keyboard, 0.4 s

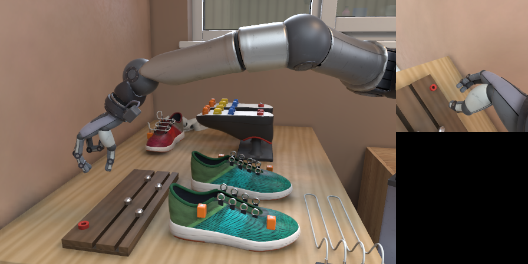R -204 243 620, 1 100 0, -100 1 3, 29, tips 12 18 105, 20 60 105, 5 60 105, -8 34 55. Base. Camera 382, 0 27 96, 100 0 0

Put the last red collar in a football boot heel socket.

> a14 f57 s19 q4
